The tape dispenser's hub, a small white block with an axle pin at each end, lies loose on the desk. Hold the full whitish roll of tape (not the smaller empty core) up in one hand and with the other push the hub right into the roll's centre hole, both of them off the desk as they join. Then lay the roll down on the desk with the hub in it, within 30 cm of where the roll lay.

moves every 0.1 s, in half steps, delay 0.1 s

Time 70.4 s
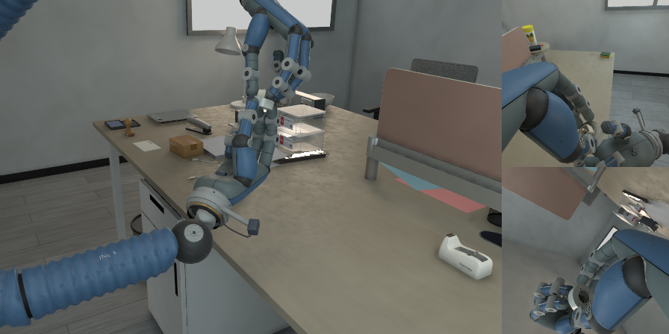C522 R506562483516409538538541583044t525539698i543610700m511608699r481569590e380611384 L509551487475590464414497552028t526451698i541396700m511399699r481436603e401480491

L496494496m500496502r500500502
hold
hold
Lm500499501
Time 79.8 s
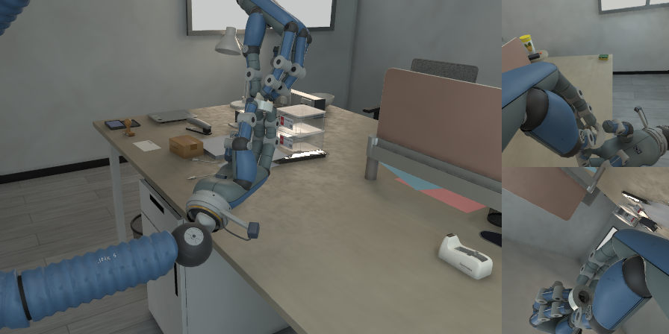C522 R505564482516409538538541583044t524539698i543609700m511608699r481569590e379612384 L508550487480592467417502556008t527443698i542408699m511408700r481434598e399479489

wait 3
Lt499494498i499502499m499505498r500500499
hold
Lt500493498i499503499m500506498r500499498
L492508494
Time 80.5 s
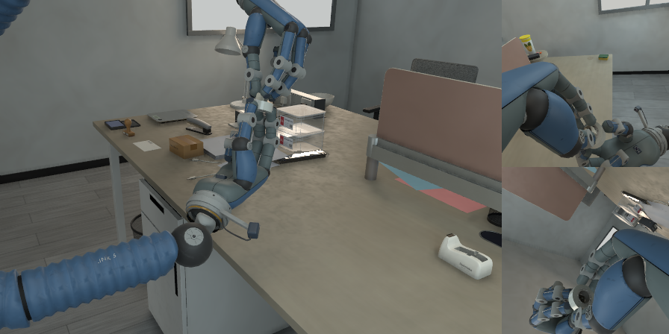C522 R505564482516409538538541583044t524539698i543609700m511608699r481569590e379612384 L508550487480592467417502556008t527442698i542408699m511408700r481434598e399479489

Lt500492498r500499498
hold
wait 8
Lm499507497r500500499
hold
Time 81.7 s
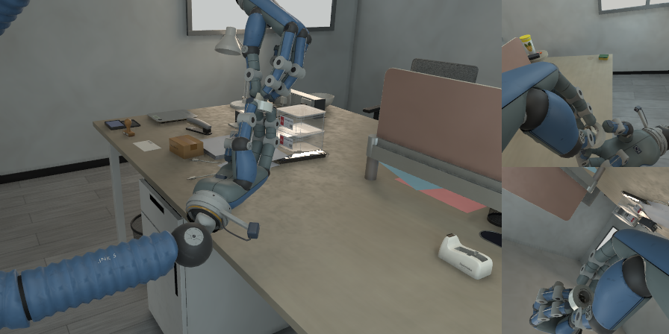C522 R505564482516409538538541583044t524539698i543609700m511608699r481569590e379612384 L508551487481592467417502556008t527442698i542408699m511408700r481433595e399479489

hold
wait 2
L494502496t501490498i499504499m500508497r500499499
L496498496t501490497i499505499r500499498
L496494498i499504499r500499497
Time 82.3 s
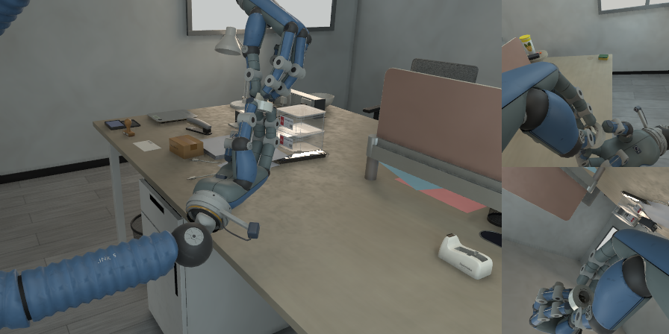C522 R505564482516409538538541583044t524539698i543609700m511608699r481569590e379612384 L508550487480592467417502556008t527442698i541408699m511408700r481432594e399479489

L496490500t500492498r500499497
L496490500t500493498m500507497
L496488500i500503499
L498490500t500493498
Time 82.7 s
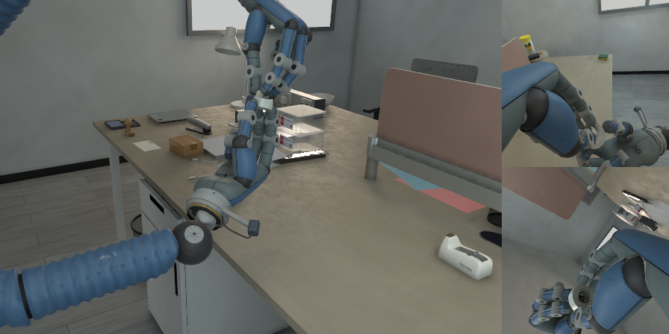C522 R505563482516409538538541583044t524539698i543609700m511608699r481569590e380611384 L508549488480592467417502556008t527442698i541409700m511408700r481431591e400479490

L498490500
Li499502499m499506497
hold
Lt500494498
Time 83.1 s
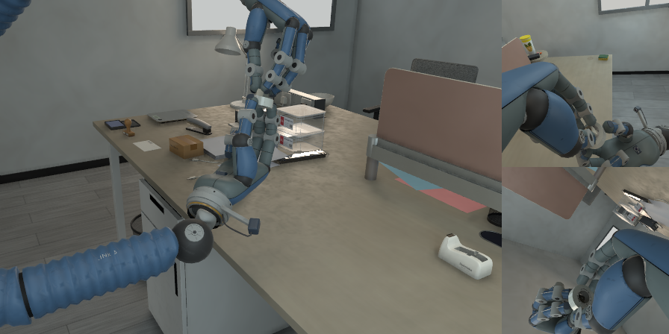C522 R506562483516409538538541583044t525539698i543609700m511608699r481569590e380611384 L509548488480592467417502556008t527442698i542409699m511409700r481431590e400479490

hold
hold
Lt500497499i500501500m500503499
Lt500499500i500499500m500500501
Lt500501500i500498500m500498500
